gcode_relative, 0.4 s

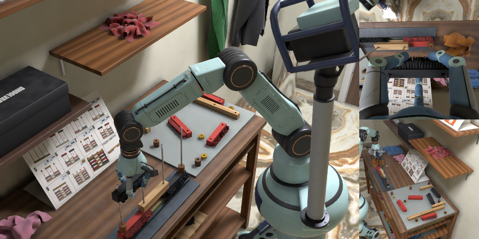R 491 220 249, 2 -1 -100, 86 51 1, 52, tips 0 -33 146, 28 14 146, -33 18 147. Base. Camera 220 1181 1289, 10 -78 -61, -99 -12 -1

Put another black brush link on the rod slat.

G91 G1 X0.0 Y0.4 Z-85.7 A0.0 B0.0 C0.0 S37.0
